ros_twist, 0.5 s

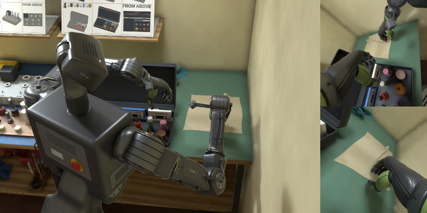R 557 -176 853, -2 -1 -100, 90 44 -2, 29, tips 15 25 124, 20 68 125, 4 69 125, -12 70 122, -28 72 110. L 432 10 975, -1 0 -100, -91 42 1, 54, tips 14 -13 124, 21 -81 125, 4 -81 126, -13 -82 122, -28 -84 109. Base. Camera -544 -718 1953, 62 46 -63, 57 -82 -4

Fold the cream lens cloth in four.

right_twist: {linear: {x: 0.047, y: -0.075, z: 0.017}, angular: {x: 0.02, y: -0.03, z: -0.09}}
right_gripper: {position: 0.043}
right_thumb: {thumb_x: 0.000, thumb_y: -0.010, thumb_z: 0.000}
right_index: {index_x: 0.001, index_y: 0.011, index_z: 0.000}
right_middle: {middle_x: 0.000, middle_y: 0.012, middle_z: 0.000}
right_ring: {ring_x: 0.000, ring_y: 0.011, ring_z: 0.000}
right_little: {little_x: 0.002, little_y: 0.010, little_z: 0.000}
left_twist: {linear: {x: 0.104, y: -0.110, z: -0.087}, angular: {x: 0.00, y: -0.01, z: 0.55}}
left_gripper: {position: 0.054}
left_thumb: {thumb_x: 0.000, thumb_y: 0.000, thumb_z: 0.000}
left_index: {index_x: 0.000, index_y: 0.000, index_z: 0.000}
left_middle: {middle_x: 0.000, middle_y: 0.000, middle_z: 0.000}
left_ring: {ring_x: 0.000, ring_y: 0.000, ring_z: 0.000}
left_little: {little_x: 0.000, little_y: 0.000, little_z: 0.000}
cmd_vel: {linear: {x: 0.000, y: 0.000}, angular: {z: 0.000}}
